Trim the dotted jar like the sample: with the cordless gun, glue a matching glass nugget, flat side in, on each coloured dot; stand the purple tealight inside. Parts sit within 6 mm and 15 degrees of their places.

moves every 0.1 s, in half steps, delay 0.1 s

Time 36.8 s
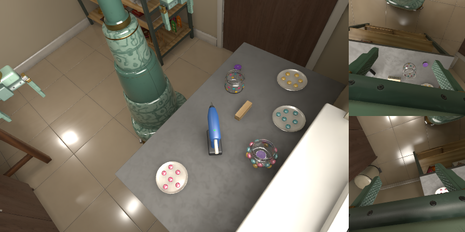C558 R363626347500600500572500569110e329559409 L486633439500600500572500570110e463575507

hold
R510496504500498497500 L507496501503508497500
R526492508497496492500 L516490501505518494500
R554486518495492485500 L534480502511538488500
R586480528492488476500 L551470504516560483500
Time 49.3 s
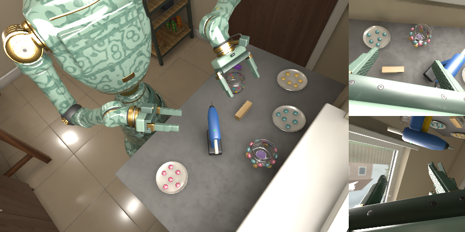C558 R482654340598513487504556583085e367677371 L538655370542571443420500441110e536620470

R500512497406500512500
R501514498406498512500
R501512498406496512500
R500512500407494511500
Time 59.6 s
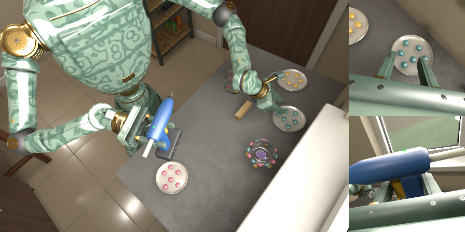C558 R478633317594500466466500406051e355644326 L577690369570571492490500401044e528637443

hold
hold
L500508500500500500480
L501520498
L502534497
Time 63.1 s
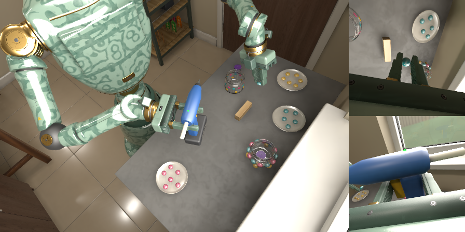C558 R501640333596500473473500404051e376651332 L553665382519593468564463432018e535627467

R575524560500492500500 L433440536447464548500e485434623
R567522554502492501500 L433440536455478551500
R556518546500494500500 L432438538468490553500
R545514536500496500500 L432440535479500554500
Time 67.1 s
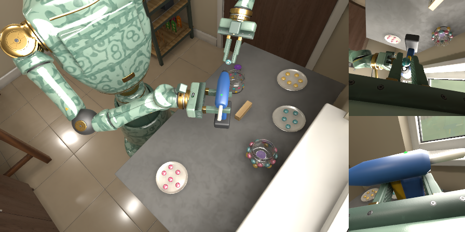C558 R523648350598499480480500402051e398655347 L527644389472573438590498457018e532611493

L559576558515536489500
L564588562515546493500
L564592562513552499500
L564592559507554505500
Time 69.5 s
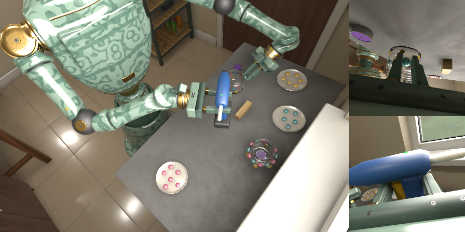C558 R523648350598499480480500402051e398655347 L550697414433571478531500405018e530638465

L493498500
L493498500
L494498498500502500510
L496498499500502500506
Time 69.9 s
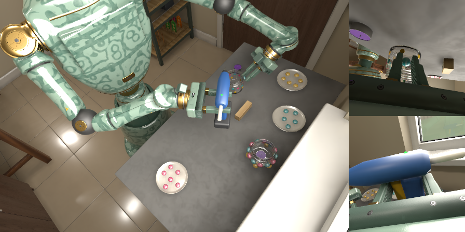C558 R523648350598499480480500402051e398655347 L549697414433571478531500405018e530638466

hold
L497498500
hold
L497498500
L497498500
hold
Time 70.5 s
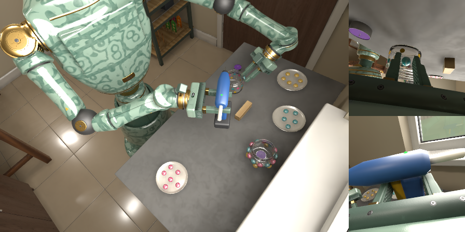C558 R523648350598499480480500402051e398655347 L549697413433571479530500405024e530638466

hold
R493494495 L502498501
R488488486 L508498503
R476478476500502500500 L515496506
R465468466500504500500 L521490508501502498500
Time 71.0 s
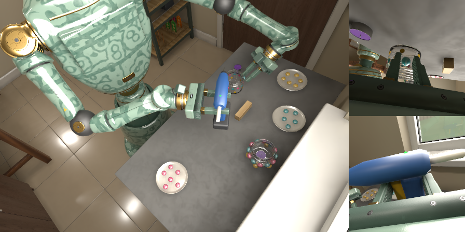C558 R521646348598499480480500402051e397654345 L550697414433571479530500405024e530638466

R454458454500506500500 L526468508503504495500
R447450443500506500500 L521448508509510491500
R441446437500506500500 L506438495513516485500
R436442434500506500500 L486440475517522480500
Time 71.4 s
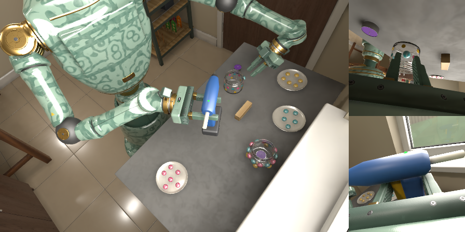C558 R511638338597500476476500403051e389650336 L555689415435575485525503403024e532634464

R435442433500506500500 L458460451516528474500
R436442431500508500500 L438480432513532470520
R436442431501508498500 L426494417510534465500
R436442434501506498500 L422500412505536462500
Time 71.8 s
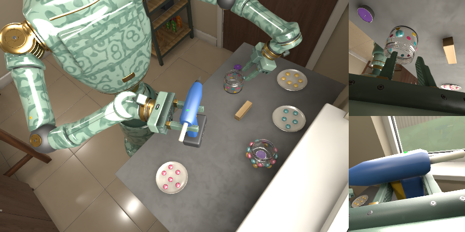C558 R498626323596501471471500404051e377641326 L545682403451587506506510401044e533630462

R435442433498506499500 L422502409499540460500
R436442434498508499500 L423502407493540461500
R440444436500508500500 L424500403489540460500
R444448441500506500500e447458485 L422500402485540463500
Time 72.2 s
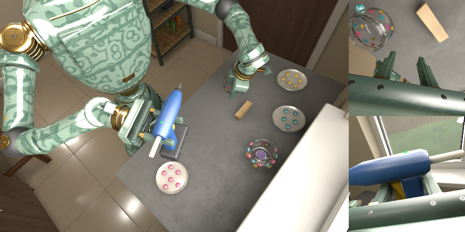C558 R484615309594500467467500406051e364631319 L528683384482597515480511403044e531634449

R451456448500506500500 L422498402480540462500
R460464460 L421498401476540464500
R472474473500504500500 L422498399472542466500
R484484484 L420498398471542468500e438538435
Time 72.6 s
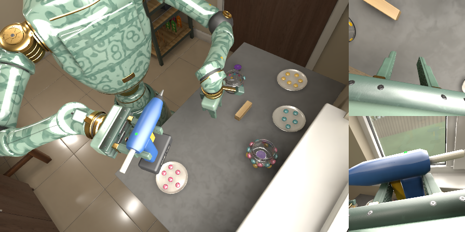C558 R474606299593500464464500407051e353623316 L512683362512599501454506411044e523639433

R493490493 L418496397470540469500
L417496396469540471500
L418496397468542473500
L418498397466542476500
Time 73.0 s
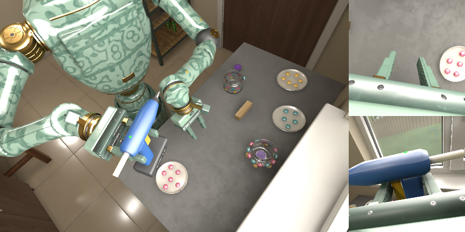C558 R473605297593501463463500407051e351620316 L494682340530592474431502428044e510645420

L419504402466540479500
L427514412469536481500
L443528431474530484500
L459538450479524488500
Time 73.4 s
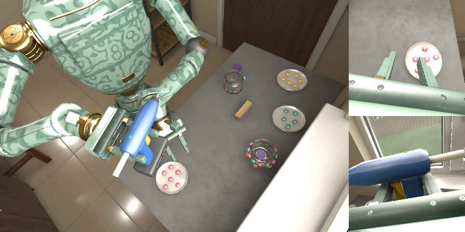C558 R473605297593501463463500407051e351621316 L478684320532578446414500450044e500646411

L475536470486516492500
L489528485492510497500
L498516496
hold
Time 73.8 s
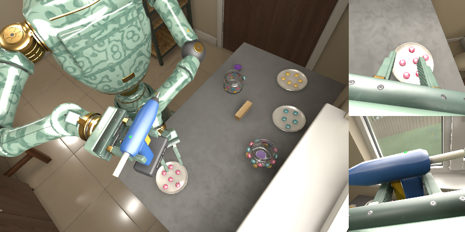C558 R473605297593501463463500407051e351621316 L473690313529571436409500459044e496647409

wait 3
L499500502
hold
L499502502
L500500503498500499500
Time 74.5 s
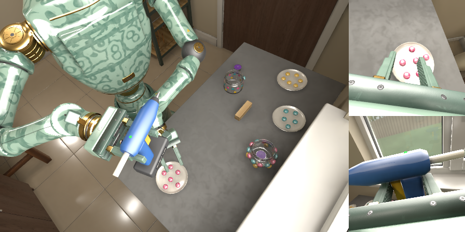C558 R473605297593501463463500407051e351621316 L473691314529571436409500459044e496647409

hold
hold
hold
L501508498500500500480
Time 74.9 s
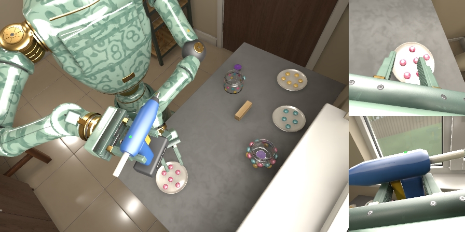C558 R473605297593501463463500407051e351621316 L473691314529571435409500459044e496647409

L502518497
L505530496
L506538495
L505540496
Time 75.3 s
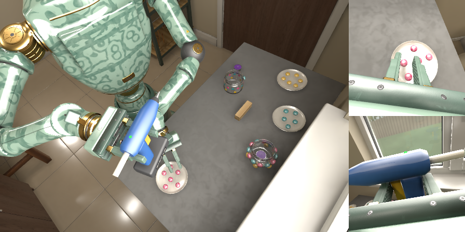C558 R473605297593501463463500407051e351621316 L474696313529571436409500459024e495648409

L504534498
L502524501
L500514500
hold
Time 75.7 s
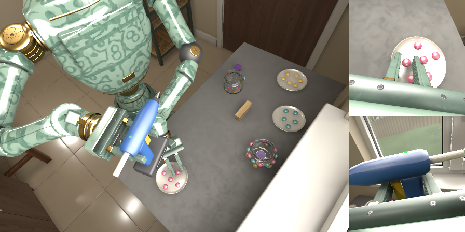C558 R473605297593501463463500407051e351621316 L474703312529571435409500459024e493649409

L499500502
hold
L499498502500500500491
hold
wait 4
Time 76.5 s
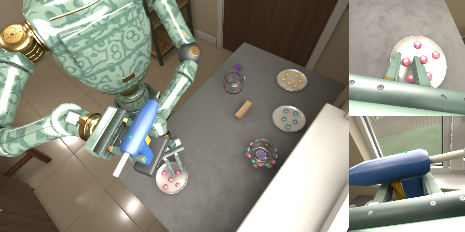C558 R473605297593501463463500407051e351621316 L474703312529571435409500459024e493649409

hold
hold
L500500503500500500497
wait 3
L500490500
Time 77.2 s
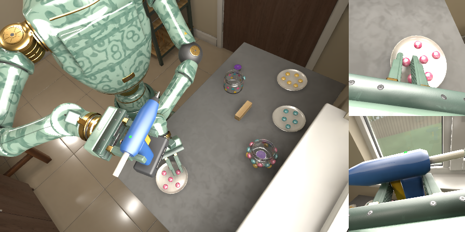C558 R473605297593501463463500407051e351621316 L474703312529571435409500459017e493649409

L500478500
L502456504501496506500
L506436512502490511500
L514420522501482520500
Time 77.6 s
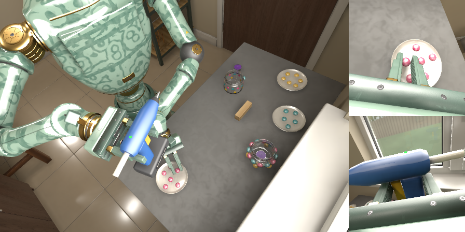C558 R473605297593500463463500407051e351621316 L475697313528572436410498457017e494649409

L520416531502476528500
L529424542503468534500
L534438553501464537500
L536452560501462540500
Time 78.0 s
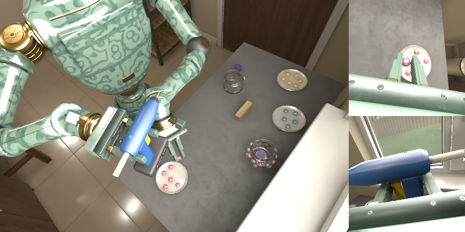C558 R473605297593500463463500407051e351621316 L479681320524578442422480441017e501647413

R500498503 L540464562501460540500
R504502508 L541470563501460537500
R511508515 L542470566501460537500
R522516528500498500500 L542468566500460539500
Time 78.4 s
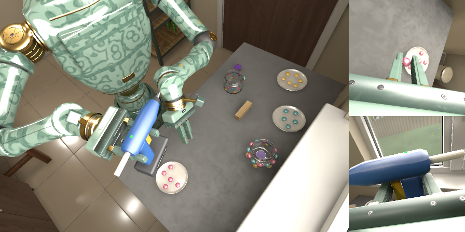C558 R474606298593501463463500407051e352621316 L488673333516584448450462423017e508649422

R533524537500496500500 L540470565501460540500
R544536548500494500500 L541470563500460539500
R553544557500494500500 L541470563500460539500
R559550566500494500500 L541468563500460539500
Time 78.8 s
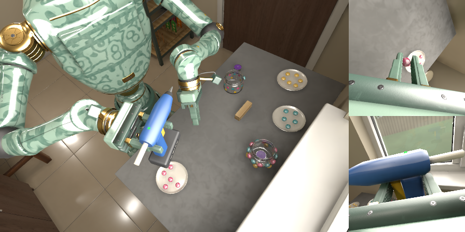C558 R482612306594501466466500406051e358626317 L496666346506587451486452413017e515649433

R560550568500494500500 L540468565500460539500
R561552570501492498500 L539468563500460539500
R561554570501492498500 L540466562499462540500
R561554570500492500500 L540466562499462540500
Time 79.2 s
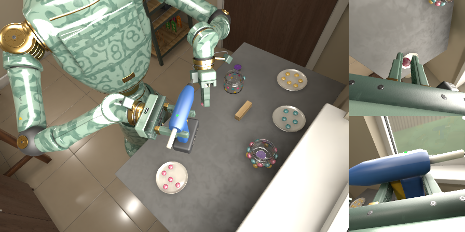C558 R495624320596500470470500404051e371637322 L505659360496587450525453416017e523646447

R561552570500494500500 L540466562499460540500
R561552570500494500500 L540466562499462540500
R561552570500492500500 L541466560499462540500
R556550566500492500500e552536555 L541468560497464542500
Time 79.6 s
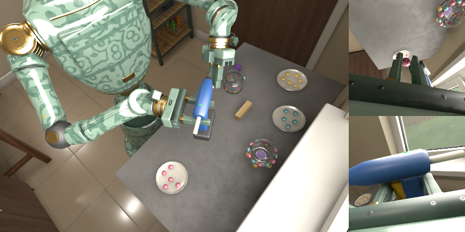C558 R509635335597500475475500403051e384646331 L514652373485583446560464428017e529640464

R553548561500494500500 L541466560497464542500e499470585
R545540554500496500500 L539466559497464542500
R536532542500496500500 L535468554499466540500
R524520529500496500500 L526472536499474533500
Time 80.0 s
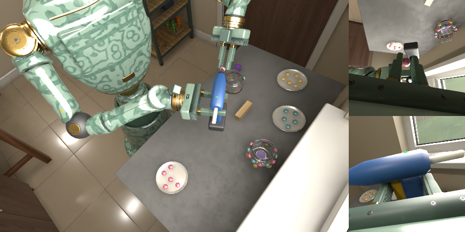C558 R520645347598500479479500402051e395653343 L522645385476576439585486449017e529633482

R515512518 L514478515499480526500
L502486494499488516500
R500500503 L494492481500496507500
L490496479
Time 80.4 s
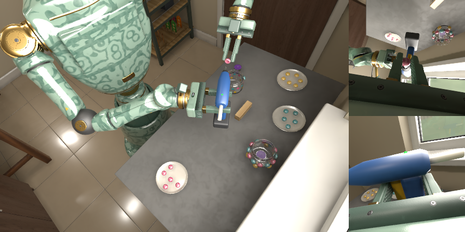C558 R523648350598500480480500402051e398655347 L525641387471571435592500460017e529629489

L491500484
L495500494
hold
hold
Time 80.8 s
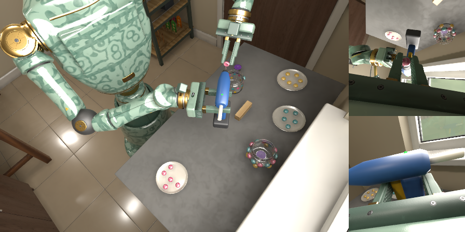C558 R523648350598500480480500402051e398655347 L524641384471571436592501460017e529630485

hold
L496500502
R498498499500500500490 L496502502
R500498500500500500490
R499498502500500500490 L499500502
R499498502500500500490
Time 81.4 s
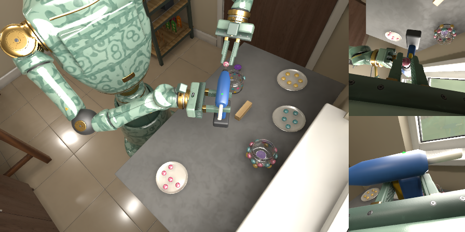C558 R523648350598500480480500402045e398655347 L523641384471571436592501460017e529630486

hold
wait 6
L497496500
hold
hold
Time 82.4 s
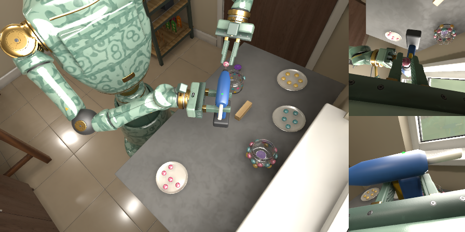C558 R523648350598500480480500402045e398655347 L523641384471571436592501460017e529630486

hold
R499498502500500500510 L503500507498500499500
R499498502500500500504 L509504518497502498500
L516518536490508493500e477512543
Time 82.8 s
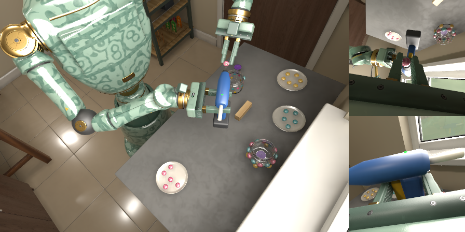C558 R523648350598500480480500402055e398655347 L524641385472571435591500460018e529630487

L526534550480516486500e458536553
L538554561470524477500e432574552
L547572569463526469500e411600540
L551584574462522464500e400604525
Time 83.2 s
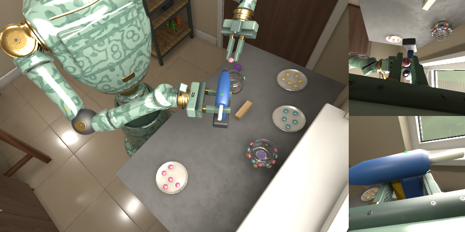C558 R523648350598500480480500402050e398654347 L531650396470562428584481449018e520638496

L552588575464518460500e399592508
L551590574473512459500e410576496
L552592573478506458500
L550586569486502461500
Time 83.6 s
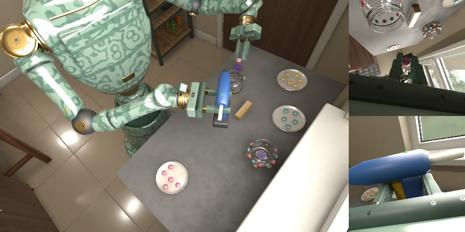C558 R523648350598500480480500402050e398655347 L542668412477551417567446449018e500657500

L544576563491498467500
L531558546497498476500
L519538528500498483500
R498498499 L511518512
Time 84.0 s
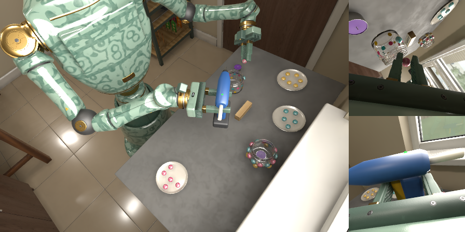C558 R523648350598500480480500402050e398655346 L551682424488549414554430453018e490665497

hold
L500500500
hold
L498500499
L495510497
L495522494
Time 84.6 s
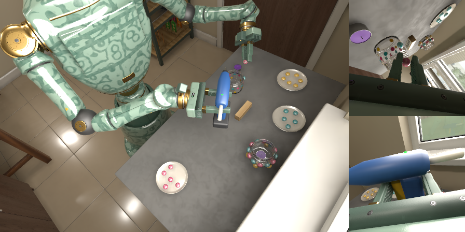C558 R523648350598500480480500402050e398655346 L552684424490550414553429453018e489665496

L491538489501502498500
L486550485
L484548481500502500500
L482534480e484516474
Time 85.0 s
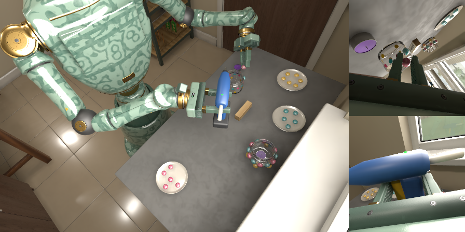C558 R523648350598500480480500402050e398655346 L550692422489550414552429452018e487668493

L483518483
L486506488
L491500491
L493498493
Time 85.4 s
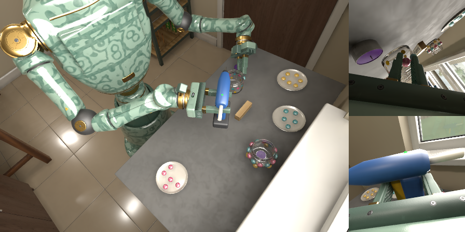C558 R523648350598500480480500402050e398655347 L547697419489550414552429452018e484670489

L493498495
L495498497
L497498498
L497498498500500500510
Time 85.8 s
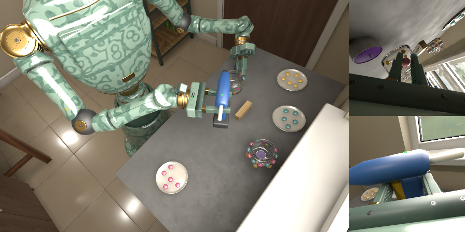C558 R523648350598500480480500402050e398655347 L546697417489550414552429452018e483671489

L497498498500500500506
hold
L497498500
L497498500
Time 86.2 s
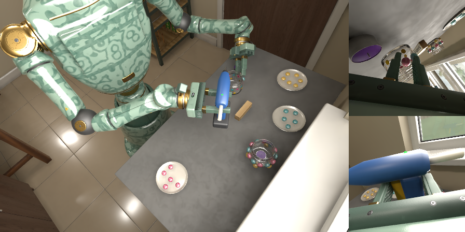C558 R523648350598500480480500402050e398655347 L545697417489550414552429452024e483671489

L498498499
L498498499
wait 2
L500500503
L504498508
L512494514
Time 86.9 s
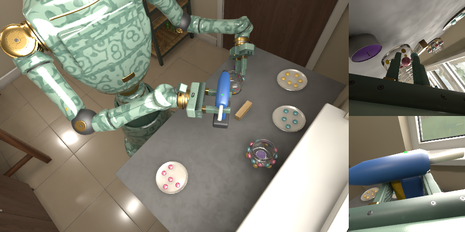C558 R523648350598500480480500402050e398655347 L545697417489550414552429452024e483671489

L516488519501500498500
L520466521503502495500
L522444520508502489500
L531436512515504479500
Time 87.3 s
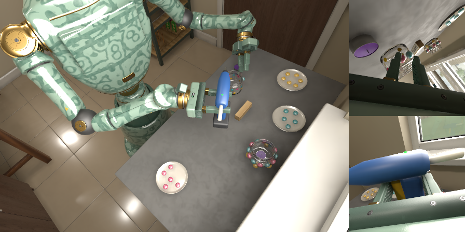C558 R523648350598500480480500402050e398655347 L549692421489552415550429450024e486669492

L542440503523506467500e545476509
L558462490532510454500e552482488
L570486480539514444520e552486471
L579498474543518435500e550490459
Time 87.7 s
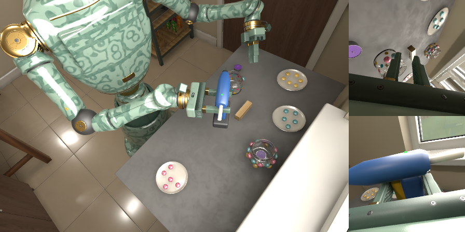C558 R523648350598500480480500402050e398655347 L560682420502569427526429434024e495664494

L583500472545520429500e542494454
L585502472546524427500e533496452
L585502472547528426500e526496455
L583506472546528427500e521498463
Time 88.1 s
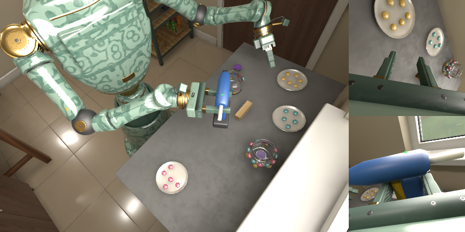C558 R523648350598500480480500402050e398655347 L578682414531581450482453414044e505662484

L575512472541528434500e515498471
L563526476534524448500e510500475
L550538481525518461500
L532538486514510476500
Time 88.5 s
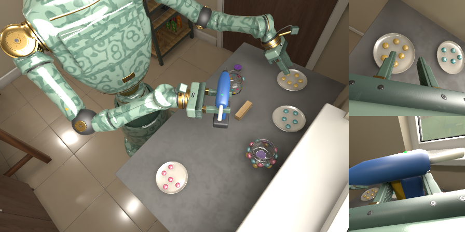C558 R523648350598500480480500402050e398655347 L593686409557574463453492412044e509661477

L518528491506506487500
L506514495
hold
hold
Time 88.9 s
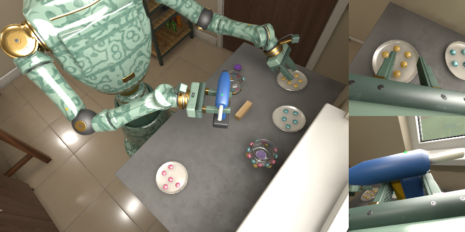C558 R523648350598500480480500402050e398655346 L597691407561571464450500414044e510661475

hold
L500508500500500500480
L502518501500498500500
L503528500
L502536497
